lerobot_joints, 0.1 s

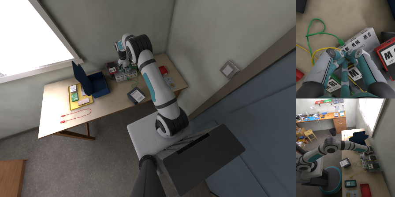R joints -3 54 70 5 58 5, 713 53 956, -5 7 -100, 100 -8 -6, 13, tips 0 -12 145, 10 -3 144, 12 10 146, -11 10 145, -10 -4 144. Torso joints 766. Base. Camera 1 159 1692, 41 -21 -89, -44 -90 0
{"j1.pos": -3.0, "j2.pos": 54.5, "j3.pos": 70.2, "j4.pos": 5.0, "j5.pos": 58.1, "j6.pos": 4.9, "grip.pos": 8, "thumb_x.pos": 0.0, "thumb_y.pos": -12.4, "thumb_z.pos": 145.0, "index_x.pos": 10.4, "index_y.pos": -3.4, "index_z.pos": 143.6, "middle_x.pos": 11.6, "middle_y.pos": 10.2, "middle_z.pos": 145.6, "ring_x.pos": -11.0, "ring_y.pos": 10.3, "ring_z.pos": 145.1, "little_x.pos": -10.5, "little_y.pos": -3.5, "little_z.pos": 143.9, "t1.pos": 765.5, "forward.pos": 0.0, "left.pos": 0.0, "turn_left.pos": 0.0}

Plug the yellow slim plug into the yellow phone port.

{"j1.pos": -2.9, "j2.pos": 54.1, "j3.pos": 70.4, "j4.pos": 5.0, "j5.pos": 58.2, "j6.pos": 4.9, "grip.pos": 0, "thumb_x.pos": 0.0, "thumb_y.pos": -13.2, "thumb_z.pos": 145.1, "index_x.pos": 12.4, "index_y.pos": -4.1, "index_z.pos": 144.7, "middle_x.pos": 7.6, "middle_y.pos": 10.3, "middle_z.pos": 144.9, "ring_x.pos": -8.0, "ring_y.pos": 10.6, "ring_z.pos": 144.6, "little_x.pos": -12.5, "little_y.pos": -4.0, "little_z.pos": 145.0, "t1.pos": 765.5, "forward.pos": 0.1, "left.pos": 0.0, "turn_left.pos": 0.0}
